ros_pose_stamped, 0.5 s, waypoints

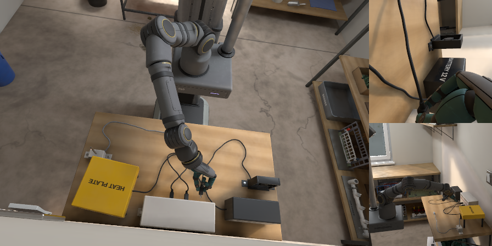R 627 56 52, 61 -2 -79, 3 100 0, 2, tips 13 28 104, 13 48 105, 6 38 53. Base. Camera 754 -69 751, -46 6 -89, -8 99 11
pose: {position: {x: 0.6269, y: 0.0559, z: 0.0523}, orientation: {x: 0.013, y: 0.946, z: -0.006, w: 0.324}}
gripper: {position: 0.0022}
thumb: {thumb_x: 0.0129, thumb_y: 0.0281, thumb_z: 0.1042}
index: {index_x: 0.0133, index_y: 0.0482, index_z: 0.1055}
middle: {middle_x: 0.0056, middle_y: 0.0376, middle_z: 0.0528}
base: {forward: 0.0000, left: 0.0000, turn_left: 0.000}

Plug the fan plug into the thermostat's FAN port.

pose: {position: {x: 0.6331, y: 0.0559, z: 0.0488}, orientation: {x: 0.003, y: 0.945, z: -0.002, w: 0.326}}
gripper: {position: 0.0000}
thumb: {thumb_x: 0.0139, thumb_y: 0.0340, thumb_z: 0.1023}
index: {index_x: 0.0143, index_y: 0.0413, index_z: 0.1035}
middle: {middle_x: 0.0056, middle_y: 0.0377, middle_z: 0.0538}
